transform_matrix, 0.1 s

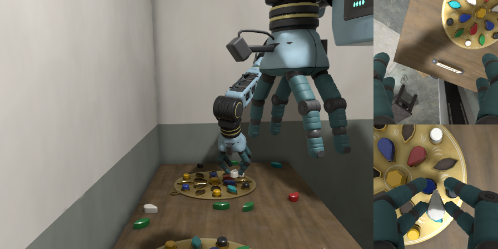R 230 -409 74, -26 -33 -91, -79 61 1, 20, tips 19 -18 131, 19 18 131, -19 20 131, -19 -19 131. L 431 136 290, 0 0 -100, 0 -100 0, 112, tips 19 66 131, 19 -66 131, -19 -66 131, -19 66 131. Base. Camera 702 488 374, -33 -93 -15, -94 33 -4
right matrix: -0.550 -0.793 -0.262 0.230 -0.722 0.609 -0.329 -0.409 0.420 0.008 -0.907 0.074; gripper: 0.020; thumb: 0.019 -0.018 0.131; index: 0.019 0.018 0.131; middle: -0.019 0.020 0.131; ring: -0.019 -0.019 0.131
left matrix: 1.000 0.000 -0.002 0.431 0.000 -1.000 0.000 0.136 -0.002 0.000 -1.000 0.290; gripper: 0.112; thumb: 0.019 0.066 0.131; index: 0.019 -0.066 0.131; middle: -0.019 -0.066 0.131; ring: -0.019 0.066 0.131
base: 0.000 0.000 0.000

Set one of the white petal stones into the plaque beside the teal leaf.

right matrix: -0.399 -0.899 -0.182 0.276 -0.814 0.439 -0.380 -0.431 0.421 -0.003 -0.907 0.062; middle: -0.019 0.014 0.129; ring: -0.019 -0.014 0.130
left matrix: 1.000 0.000 -0.002 0.431 0.000 -1.000 0.000 0.137 -0.002 0.000 -1.000 0.289
